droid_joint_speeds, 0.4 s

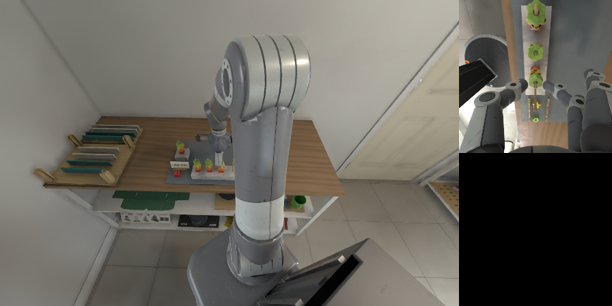R joints 27 14 9 122 -16 51 8, 468 -136 145, 0 0 -100, 80 -60 0, 29, tips 0 -27 176, 30 100 174, 0 25 178, -30 96 175. Torso joints 703. Base. Head -33 49. Camera 6 114 789, 55 -36 -75, -55 -84 0

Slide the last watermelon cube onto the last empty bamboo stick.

[0.05, -0.26, 0.07, -0.19, -0.10, 0.53, -0.74, 0.75, 0.000, 0.000, 0.000, 0.000, 0.042, -0.031, 0.000, 0.000, 0.000, 0.000, 0.049, -0.034, 0.000, 0.000, 0.000, 0.000, 0.00, 0.00]
